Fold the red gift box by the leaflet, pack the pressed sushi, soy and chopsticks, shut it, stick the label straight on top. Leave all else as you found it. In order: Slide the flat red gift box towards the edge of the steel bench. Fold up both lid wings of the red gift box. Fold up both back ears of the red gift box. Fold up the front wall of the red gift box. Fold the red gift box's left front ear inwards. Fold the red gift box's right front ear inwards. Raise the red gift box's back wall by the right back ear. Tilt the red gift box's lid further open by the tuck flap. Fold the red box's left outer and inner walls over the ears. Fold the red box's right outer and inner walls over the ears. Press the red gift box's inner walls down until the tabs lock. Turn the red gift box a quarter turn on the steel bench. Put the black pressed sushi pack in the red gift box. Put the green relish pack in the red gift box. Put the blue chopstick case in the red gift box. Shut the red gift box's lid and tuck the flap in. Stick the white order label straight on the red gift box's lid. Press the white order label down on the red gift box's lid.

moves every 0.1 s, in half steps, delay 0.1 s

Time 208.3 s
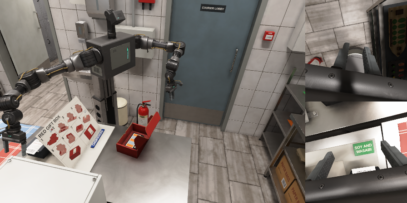C534 R313724437494593464402501519100e310651522 L545728597515598485443496418030e556639660

R503518508503500500500
hold
hold
hold
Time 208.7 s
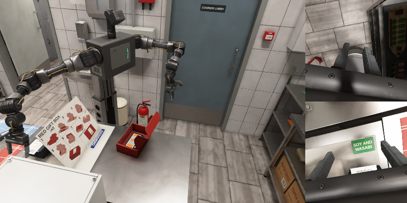C534 R314728439493594466402500519100e311653522 L545728597515598485443496418030e556639660

hold
L500502500
R499498498e500504500 L500506500e500506500
Re499510498 L500514500e500514500
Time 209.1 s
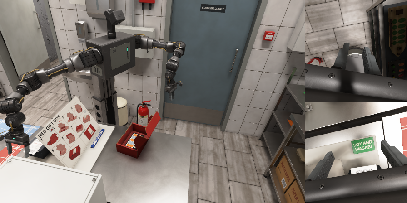C534 R314728439493594466402500519100e311653522 L545728597515598485443496418030e556639660

Re497514500 L500522500e500524500
R501498502e497518500 L500530500e500530500
Re497522500 L500536500e500536500
Re497526500 L501542502e500540500
